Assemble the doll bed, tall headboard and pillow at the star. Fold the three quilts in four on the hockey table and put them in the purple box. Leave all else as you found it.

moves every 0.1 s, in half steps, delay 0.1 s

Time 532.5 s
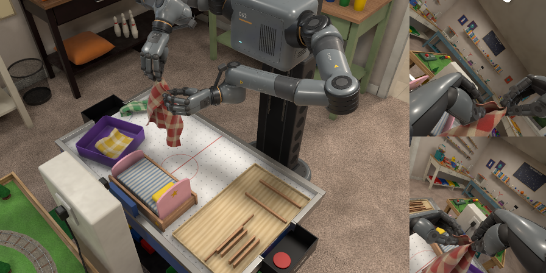C544 R458671503492598482459480411000t515537624i524552625m506554627r487548621e439650617 L466685494406500533533500594006t517467623i524444625m506444625r487445621e591662459

Lt499496500
Lt499496500i500505499m500505500r500504499
Lt500495500i500505499m500505500r500504500
Lt500494500
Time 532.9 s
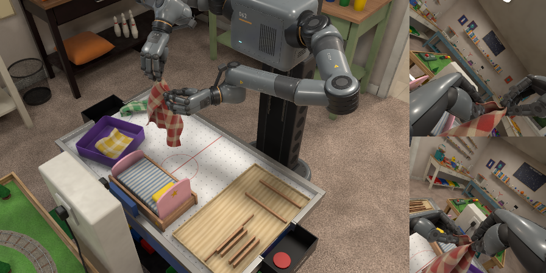C544 R458671503492598482459480411000t515537625i524552625m506554627r487548621e439650617 L466685494406500533533500594000t517464624i524448625m506449625r487449621e591662459

Lt500495500m500503499r500502500
Lt501488496i499507497m500505497
Lt503478492i499513495m500507496
Lt504471488i499516493m500509495
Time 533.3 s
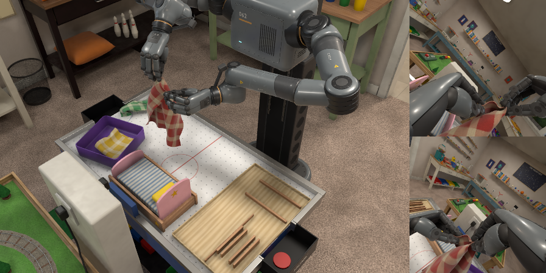C544 R458671503492598482459480411000t515537625i524552625m506554627r487548621e439650617 L466685494406500533533500594000t516464625i524451624m506451626r487452621e591662459

hold
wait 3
Rt504520492i499493496m500494495r500505500
Rt502502497i501506499m500508499r499510500
Rt502488499i501516500m500513499r498520501
